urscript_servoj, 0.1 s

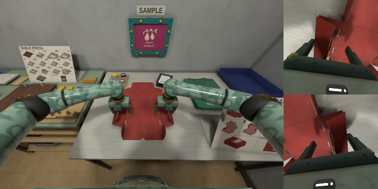R joints 75 32 -88 93 102 -97 92, 482 -142 859, -1 3 -100, -2 -100 -3, 102. L joints 74 29 -87 92 101 -99 94, 482 126 857, 0 -1 -100, 1 -100 1, 101. Torso joints 339. Base. Head 0 47. Camera 145 0 1375, 69 0 -73, 0 -100 0
servoj([1.3173, 0.5645, -1.5319, 1.6188, 1.7762, -1.6850, 1.5978]) # right
rq_move(19) # right
servoj([1.2991, 0.5093, -1.5139, 1.5984, 1.7572, -1.7303, 1.6373]) # left
rq_move(20) # left
set_torso([0.339])
set_base([0.000, 0.000, 0.0000])
set_head([-0.0016, 0.8158])

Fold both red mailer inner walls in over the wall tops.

servoj([1.3499, 0.5201, -1.5176, 1.6255, 1.8213, -1.6935, 1.6322]) # right
rq_move(23) # right
servoj([1.3320, 0.4646, -1.4974, 1.6023, 1.8042, -1.7363, 1.6704]) # left
rq_move(23) # left
